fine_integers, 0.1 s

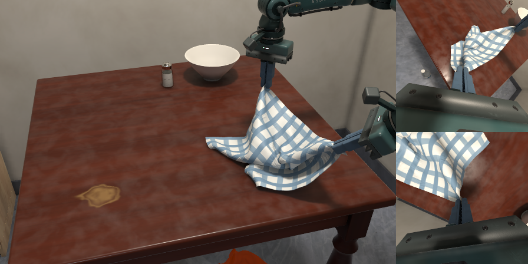R 391 -539 148, 1 2 -100, 70 -71 -1, 3. L 356 -220 155, 46 -54 -70, -68 -72 12, 2. Camera 806 380 664, -20 -80 -56, -97 24 -1
39082,-53917,14781,-28893,-11864,-228,310,35600,-22009,15486,24317,-8986,9373,218

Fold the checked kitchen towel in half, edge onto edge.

38364,-56291,18582,-28562,-13216,-275,448,35904,-21661,19289,24322,-8727,9159,395
